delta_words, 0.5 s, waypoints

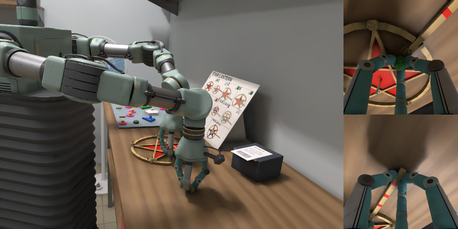R 74 402 666, 0 100 0, -96 0 -28, 7, tips 0 -16 146, 6 7 143, -6 7 143. L 21 392 861, 0 100 0, -8 0 -100, 19, tips 0 17 146, 16 -9 146, -15 -8 146. Base. Camera 418, 2 28 96, 100 -6 0

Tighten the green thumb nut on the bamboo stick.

R right 0 close 7t500512494i492492494m508492494 L right 1 up 1 cw 70 close 15t500493497i490507495m510503495 B500500500
